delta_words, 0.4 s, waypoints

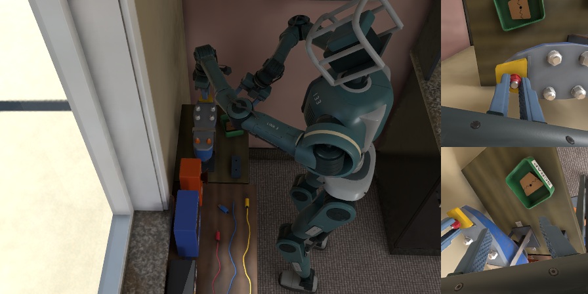R 74 1345 1221, -50 87 2, 83 49 -27, 67. L -67 1340 1256, -1 100 1, -28 1 -96, 14. Base. Camera 1529, -1 80 60, 100 1 0

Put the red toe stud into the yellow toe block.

R right 0 L down 3 cw 7 open 12 B500500500
